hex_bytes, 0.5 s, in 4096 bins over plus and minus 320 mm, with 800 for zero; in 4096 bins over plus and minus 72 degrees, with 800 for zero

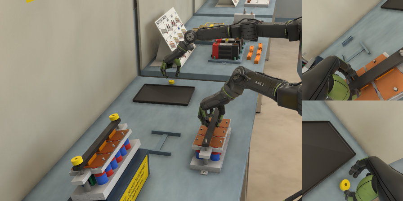R 74 772 2065, -1 100 -1, -100 -1 -10, 38, tips 15 20 124, 24 73 125, 7 73 125, -10 40 66, -22 39 60. L 189 710 1382, -3 100 1, 95 3 -30, 18, tips 15 -23 124, 23 -56 126, 5 -56 125, -10 -43 56, -22 -41 51. Base. Camera 822, -2 40 91, 100 4 0

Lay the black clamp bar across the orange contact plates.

7FE80081B8077F28009B58008008008008008008008008008008008008008008007FF80080C800800800F717F682D8138047EC8088027EE80D800800800800800800800800800
